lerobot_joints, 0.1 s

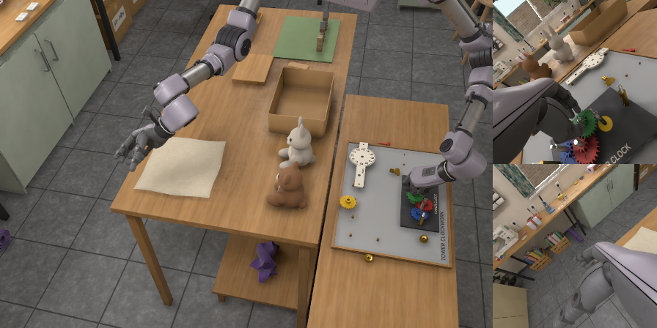R joints 48 -1 53 140 68 -34, 774 -276 354, 87 -8 -49, -31 -86 -40, 96, tips 15 -12 123, 26 105 124, 5 106 125, -16 106 122, -40 102 103. L joints -24 42 90 83 -66 -96, 222 411 76, -2 -2 -100, -18 98 -1, 18, tips 15 -31 124, 22 -65 125, 5 -63 125, -12 -43 56, -28 -40 51. Torso joints 675. Base. Camera 1292 546 1305, -53 -41 -74, -55 83 -6
{"right_j1.pos": 48.1, "right_j2.pos": -1.3, "right_j3.pos": 53.0, "right_j4.pos": 139.7, "right_j5.pos": 68.5, "right_j6.pos": -34.2, "right_grip.pos": 100, "right_thumb_x.pos": 15.0, "right_thumb_y.pos": -12.1, "right_thumb_z.pos": 123.1, "right_index_x.pos": 25.9, "right_index_y.pos": 105.4, "right_index_z.pos": 124.4, "right_middle_x.pos": 5.0, "right_middle_y.pos": 106.3, "right_middle_z.pos": 125.3, "right_ring_x.pos": -16.1, "right_ring_y.pos": 106.2, "right_ring_z.pos": 121.7, "right_little_x.pos": -39.7, "right_little_y.pos": 102.0, "right_little_z.pos": 103.2, "left_j1.pos": -23.7, "left_j2.pos": 42.0, "left_j3.pos": 90.2, "left_j4.pos": 83.3, "left_j5.pos": -66.5, "left_j6.pos": -96.3, "left_grip.pos": 19, "left_thumb_x.pos": 14.7, "left_thumb_y.pos": -30.5, "left_thumb_z.pos": 124.1, "left_index_x.pos": 22.1, "left_index_y.pos": -65.1, "left_index_z.pos": 125.5, "left_middle_x.pos": 5.0, "left_middle_y.pos": -62.9, "left_middle_z.pos": 124.5, "left_ring_x.pos": -11.8, "left_ring_y.pos": -42.8, "left_ring_z.pos": 55.5, "left_little_x.pos": -27.7, "left_little_y.pos": -40.1, "left_little_z.pos": 50.8, "t1.pos": 675.0, "forward.pos": 0.0, "left.pos": 0.0, "turn_left.pos": 0.0}

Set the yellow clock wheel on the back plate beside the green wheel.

{"right_j1.pos": 48.1, "right_j2.pos": -1.3, "right_j3.pos": 53.0, "right_j4.pos": 139.7, "right_j5.pos": 68.5, "right_j6.pos": -34.2, "right_grip.pos": 100, "right_thumb_x.pos": 15.0, "right_thumb_y.pos": -12.0, "right_thumb_z.pos": 123.1, "right_index_x.pos": 25.9, "right_index_y.pos": 105.4, "right_index_z.pos": 124.4, "right_middle_x.pos": 5.0, "right_middle_y.pos": 106.3, "right_middle_z.pos": 125.3, "right_ring_x.pos": -16.1, "right_ring_y.pos": 106.2, "right_ring_z.pos": 121.8, "right_little_x.pos": -39.7, "right_little_y.pos": 102.0, "right_little_z.pos": 103.2, "left_j1.pos": -28.6, "left_j2.pos": 45.9, "left_j3.pos": 99.6, "left_j4.pos": 85.1, "left_j5.pos": -59.4, "left_j6.pos": -93.2, "left_grip.pos": 20, "left_thumb_x.pos": 14.7, "left_thumb_y.pos": -29.5, "left_thumb_z.pos": 124.1, "left_index_x.pos": 21.8, "left_index_y.pos": -65.2, "left_index_z.pos": 125.5, "left_middle_x.pos": 5.0, "left_middle_y.pos": -63.9, "left_middle_z.pos": 124.5, "left_ring_x.pos": -11.8, "left_ring_y.pos": -39.8, "left_ring_z.pos": 61.5, "left_little_x.pos": -26.7, "left_little_y.pos": -38.1, "left_little_z.pos": 55.8, "t1.pos": 674.9, "forward.pos": -0.3, "left.pos": 0.1, "turn_left.pos": 0.0}
